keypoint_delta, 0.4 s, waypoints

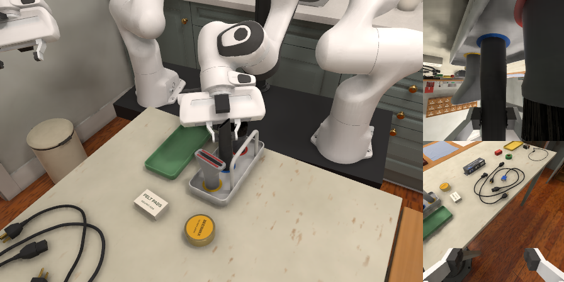R -482 337 671, 19 63 -75, -98 6 -19, 80. L 1 488 534, 6 52 -85, 100 0 7, 29. Camera 599, -4 69 73, 100 6 0

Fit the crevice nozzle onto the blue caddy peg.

R500500500 L500500500519501502481501499
